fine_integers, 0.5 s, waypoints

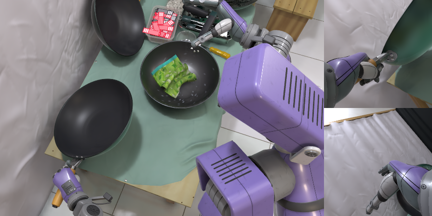R 566 102 912, 30 95 -12, 91 -24 33, 96, tips 15 -12 123, 21 106 124, 4 106 125, -13 107 122. L 499 582 452, 59 15 -80, -77 -18 -61, 0, tips 41 -77 90, 19 -31 95, 6 -29 72, -8 -30 71. Camera 86 409 1561, 40 -19 -90, -42 -91 0
56591,10204,91240,-13865,-14351,-15757,9600,1496,-1203,12307,2111,10565,12424,395,10634,12532,-1254,10670,12162,49885,58188,45217,-20218,15969,-5323,0,4145,-7716,8996,1872,-3050,9489,572,-2900,7173,-780,-2986,7074

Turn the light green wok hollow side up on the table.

56537,10212,91265,-13859,-14351,-15764,9600,1492,-1200,12307,2112,10562,12425,393,10631,12533,-1256,10665,12164,49773,57856,43752,-20295,15794,-5834,0,3937,-8907,7547,1835,-2890,9335,572,-2905,7168,-769,-2924,7098
